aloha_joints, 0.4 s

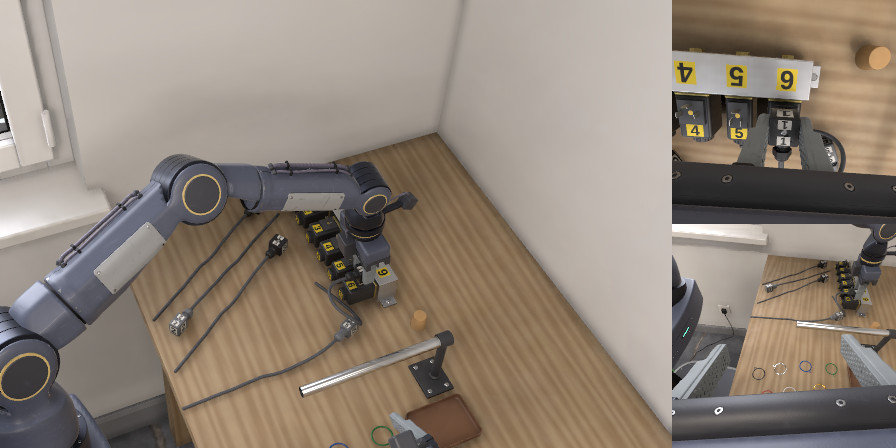R joints -4 27 -9 91 43 80 55, 462 -81 331, -14 85 -51, 97 23 12, 110. L joints 20 65 13 42 -33 66 1, 665 371 79, 9 1 -100, 8 -100 0, 27. Torso joints 535. Camera 178 -577 1376, 27 61 -74, 94 -34 7
[0.341, 1.135, 0.221, 0.740, -0.578, 1.144, 0.012, 0.25, -0.075, 0.478, -0.159, 1.583, 0.749, 1.389, 0.962, 1.00, 0.535]

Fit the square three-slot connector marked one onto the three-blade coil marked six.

[0.347, 1.177, 0.216, 0.718, -0.579, 1.123, 0.006, 0.00, -0.075, 0.485, -0.159, 1.574, 0.749, 1.391, 0.966, 1.00, 0.534]
